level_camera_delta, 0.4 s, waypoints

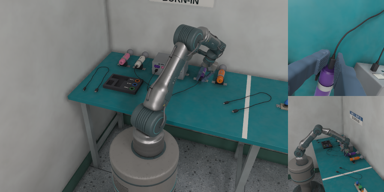R 341 894 1341, -28 96 10, -89 -30 34, 16. Base. Camera 1724, -1 61 79, 100 1 0

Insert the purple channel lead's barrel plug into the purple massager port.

R499497500500500500505 B500500500
